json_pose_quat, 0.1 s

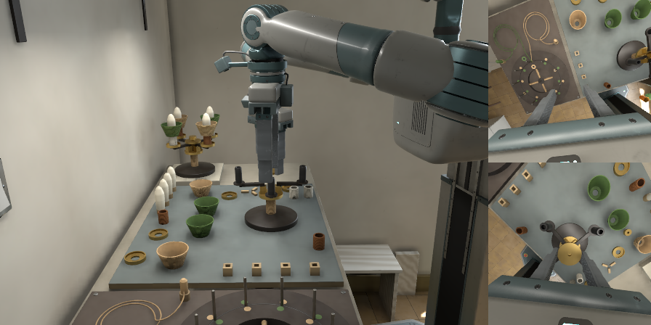R 517 -33 179, 0 0 -100, 50 -87 0, 58. L 595 300 294, 0 0 -100, -36 -93 0, 70. Base. Camera 760 1056 564, -15 -94 -31, -99 16 -3
{"right": {"position": [0.517, -0.033, 0.179], "rotation": [0.001, 0.966, 0.258, -0.002], "gripper": 0.058}, "left": {"position": [0.595, 0.300, 0.294], "rotation": [0.001, 0.983, -0.183, 0.000], "gripper": 0.070}, "base": [0.000, 0.000, 0.000]}

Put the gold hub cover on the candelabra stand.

{"right": {"position": [0.517, -0.033, 0.175], "rotation": [0.001, 0.966, 0.258, -0.001], "gripper": 0.048}}
